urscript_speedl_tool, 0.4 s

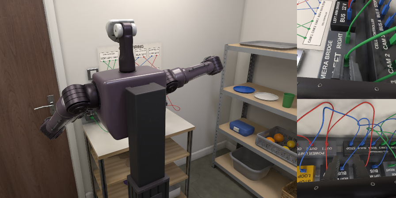R 2 583 1461, -50 64 58, -76 0 -65, 31. L -404 588 1473, 36 0 93, 1 100 0, 10. Base. Camera 792, -1 36 93, 100 2 0

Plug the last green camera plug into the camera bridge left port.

speedl(in_tool([-0.001, -0.002, 0.005, 0.00, 0.00, 0.00]), a=5) # right
rq_move(184) # right
speedl(in_tool([0.016, 0.003, -0.013, 0.00, 0.00, 0.00]), a=5) # left
rq_move(255) # left
set_base([0.001, 0.000, -0.002])
